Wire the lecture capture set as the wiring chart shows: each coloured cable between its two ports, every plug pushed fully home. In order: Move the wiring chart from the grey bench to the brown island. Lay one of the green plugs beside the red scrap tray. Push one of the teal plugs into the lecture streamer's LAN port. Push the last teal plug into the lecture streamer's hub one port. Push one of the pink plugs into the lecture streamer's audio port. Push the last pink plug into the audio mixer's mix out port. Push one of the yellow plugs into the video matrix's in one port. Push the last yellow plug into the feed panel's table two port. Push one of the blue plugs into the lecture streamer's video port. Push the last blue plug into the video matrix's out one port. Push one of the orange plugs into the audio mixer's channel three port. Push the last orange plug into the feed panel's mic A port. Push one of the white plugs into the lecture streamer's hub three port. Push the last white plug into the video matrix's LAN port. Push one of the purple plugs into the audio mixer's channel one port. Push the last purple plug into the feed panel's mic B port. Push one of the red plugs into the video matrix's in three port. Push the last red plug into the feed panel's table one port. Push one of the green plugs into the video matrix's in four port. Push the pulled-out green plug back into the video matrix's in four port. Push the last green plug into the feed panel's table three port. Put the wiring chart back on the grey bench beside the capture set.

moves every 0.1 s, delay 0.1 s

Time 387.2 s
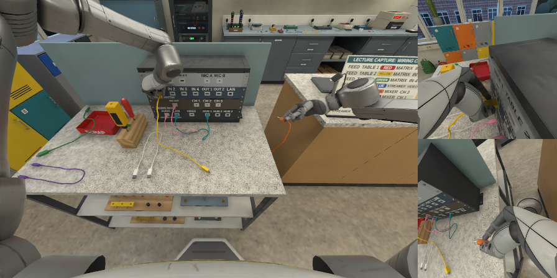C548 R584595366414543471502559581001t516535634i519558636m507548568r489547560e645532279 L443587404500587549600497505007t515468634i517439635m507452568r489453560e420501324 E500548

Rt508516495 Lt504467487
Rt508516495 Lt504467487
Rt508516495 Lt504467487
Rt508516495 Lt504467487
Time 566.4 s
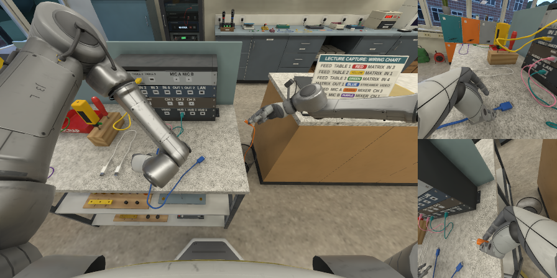C549 R548603370415543471502559581001t516535634i518558636m507548567r489547560e637537295 L441624336501574567600500498023t514477634i516422635m507453580r489457572e433523334 E500548

Rt508515495 L499500486
Rt507515495i502484493
Rt508515495
Rt508515496i502484494 L499500499
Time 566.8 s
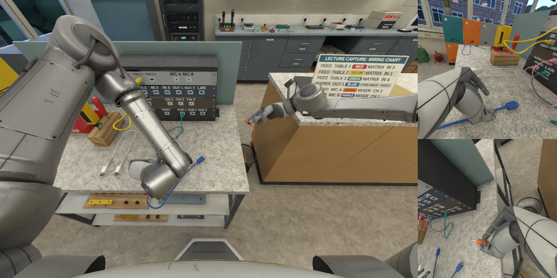C549 R548603370415543471502559581001t516535634i518558635m507548567r489547560e637537295 L441624332501574568600501498023t514477634i516422635m507453580r489457572e434525335 E500548

Rt508516495i503485494
Rt508516495
Rt508515496
Rt508515496i502484494
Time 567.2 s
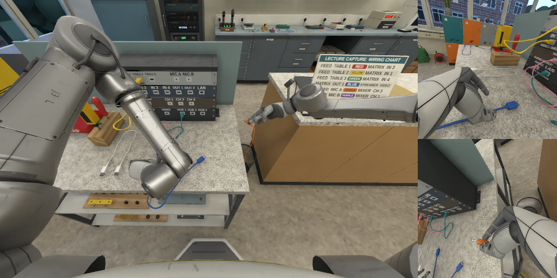C549 R548603370415543471502559581001t516535634i519558636m507548567r489547560e637537295 L441624332501574568600501498023t514477634i516422635m507453580r489457572e434525335 E500548

Rt508515496
Rt508516496
Rt508515495
Rt508516495
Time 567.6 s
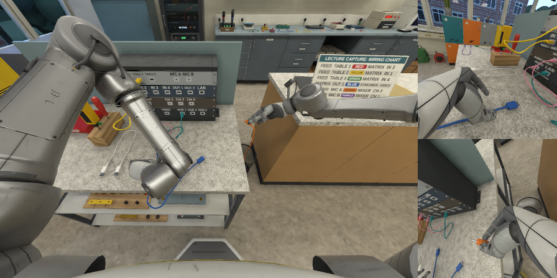C549 R548603370415543471502559581001t516535635i518558636m507548567r489547560e637537295 L441624332501574568600501498023t514477634i516422635m507453580r489457572e434525335 E500548

Rt507515495
Rt507515495
Rt507515495
Rt507515495
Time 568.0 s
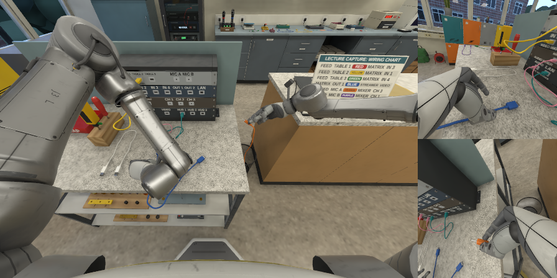C549 R548603370415543471502559581001t516536634i518558636m507548567r489547560e637537295 L441624332501574568600501498023t514477634i516422635m507453580r489457572e434525335 E500548

Rt507515496
Rt507515496
Rt507515496
Rt507515495
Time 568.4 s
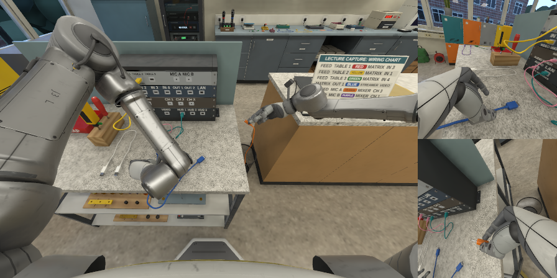C549 R548603370415543471502559581001t516535634i518558636m507548567r489547560e637537295 L441624332501574568600501498023t514477634i516422635m507453580r489457572e434525335 E500548

Rt507515495
Rt507515495
Rt507515496
Rt507515496
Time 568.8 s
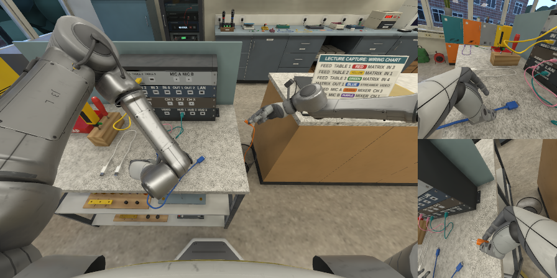C549 R548603370415543471502559581001t516535634i518558636m507548567r489547560e637537295 L441624332501574568600501498023t514477634i516422635m507453580r489457572e434525335 E500548

Rt507515496
Rt507515495
Rt507515495
Rt507515495
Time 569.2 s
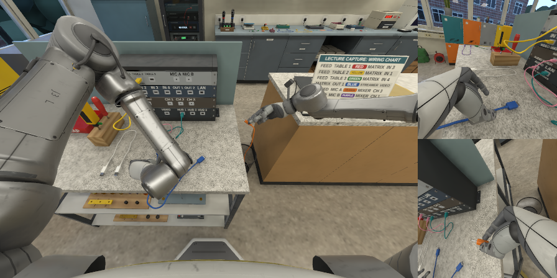C549 R548603370415543471502559581001t516535634i518558636m507548567r489547560e637537295 L441624332501574568600501498023t514477634i516422635m507453580r489457572e434525335 E500548

Rt507515496
Rt507515496
Rt507515496
Rt507515495
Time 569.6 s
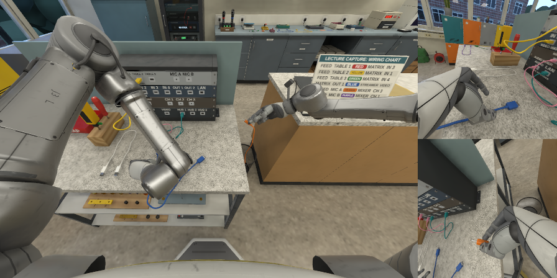C549 R548603370415543471502559581001t516535634i518558636m507548567r489547560e637537295 L441624332501574568600501498023t514477634i516422635m507453580r489457572e434525335 E500548

Rt507515495
Rt507515495
Rt507515496
Rt507515496
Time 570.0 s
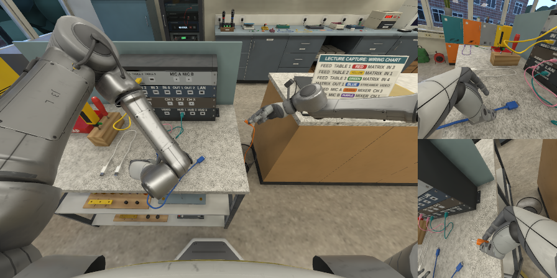C549 R548603370415543471502559581001t516535634i518558636m507548567r489547560e637537295 L441624332501574568600501498023t514477634i516422635m507453580r489457572e434525335 E500548

Rt507515496i502484493
Rt507515496
Rt507516496
Rt507516495i503485494
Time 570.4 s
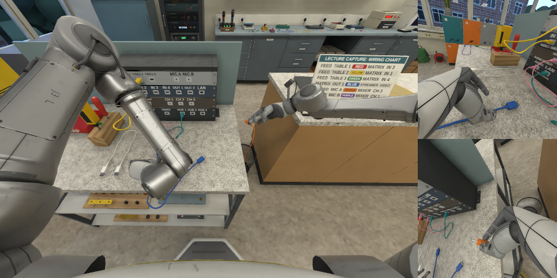C549 R548603370415543471502559581002t516535634i518557635m507548567r489547560e637537295 L441624332501574568600501498023t514477634i516422635m507453580r489457572e434525335 E500548

Rt507516495
Rt507516495
Rt507515496i502484494
Rt507515495
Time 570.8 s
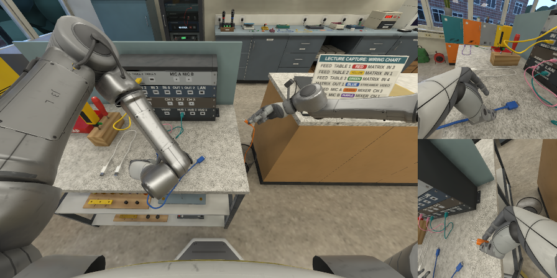C549 R548603370415543471502559581001t516535634i519558636m507548567r489547560e637537295 L441624332501574568600501498023t514477634i516422635m507453580r489457572e434525335 E500548

Rt507515495
Rt507515495
Rt507515496
Rt507515496
